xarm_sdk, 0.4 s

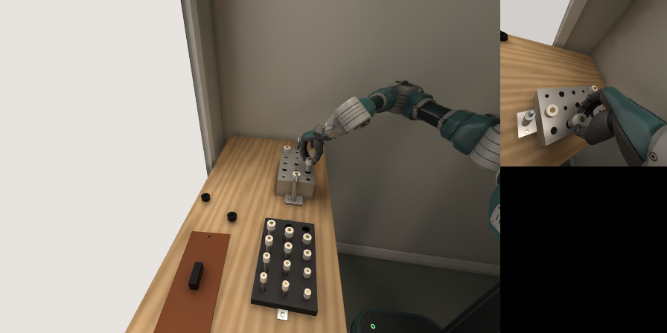R 488 -302 982, -1 -1 -100, 68 -74 0, 19, tips 15 29 124, 23 63 125, 6 63 126, -10 43 56, -22 42 51. Base. Camera 583 391 1439, 13 -80 -59, -99 -15 -1
arm.set_servo_cartesian([488.3, -301.7, 982.0, -179.9, 0.6, 42.6])
arm.set_gripper_position(169)
arm.move_thumb(15.4, 28.9, 124.3)
arm.move_index(23.5, 63.2, 125.2)
arm.move_middle(6.0, 62.8, 125.6)
arm.move_ring(-10.0, 42.9, 55.8)
arm.move_little(-21.8, 41.7, 51.0)
base.move(0.0, 0.0, 0.0)

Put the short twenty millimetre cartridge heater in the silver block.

arm.set_servo_cartesian([487.5, -302.3, 972.2, -179.9, 0.6, 42.6])
arm.set_gripper_position(37)
arm.move_thumb(17.2, 48.3, 118.5)
arm.move_index(22.0, 54.3, 122.3)
arm.move_middle(5.7, 52.8, 121.5)
arm.move_ring(-10.2, 43.2, 55.6)
arm.move_little(-21.4, 41.7, 51.0)
